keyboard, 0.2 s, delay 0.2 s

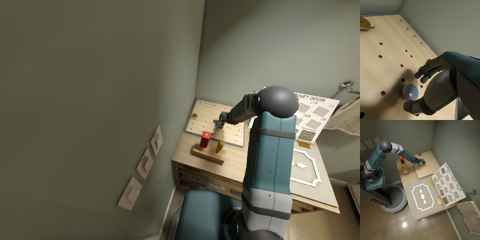R 288 752 570, 0 100 1, 18 -1 98, 50, tips 15 14 125, 24 79 126, 6 79 125. Base. Camera 816, 0 78 62, 100 0 0

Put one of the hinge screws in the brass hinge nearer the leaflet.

> d1 r2 w1
